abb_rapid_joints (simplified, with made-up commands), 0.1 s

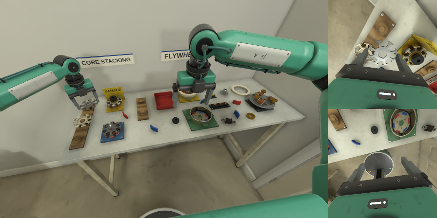R joints 106 43 -87 118 -73 97 -104, 476 -158 1014, 0 0 -100, 0 -100 0, 110. L joints 89 45 -86 81 88 -92 67, 683 315 886, 0 0 -100, 51 -86 0, 83. Torso joints 526. Base. Camera 137 -11 1322, 72 -10 -69, -13 -99 0
T_ROB_R: MoveAbsJ [106.0,43.2,-86.5,117.6,-73.0,97.2,-104.1], v10, fine, tool0;
T_ROB_R: g_MoveTo 110.0;
T_ROB_L: MoveAbsJ [88.7,44.6,-86.4,81.1,88.2,-92.3,67.4], v10, fine, tool0;
T_ROB_L: g_MoveTo 82.9;
Set_torso [526.5];
Set_base [0.0,0.0,0.0];

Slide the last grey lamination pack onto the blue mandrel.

T_ROB_R: MoveAbsJ [106.0,43.2,-86.6,117.6,-73.1,97.1,-104.1], v10, fine, tool0;
T_ROB_L: MoveAbsJ [89.1,46.4,-87.1,93.3,89.0,-92.0,59.9], v500, fine, tool0;
T_ROB_L: g_MoveTo 76.9;
Set_base [0.1,0.0,0.0];
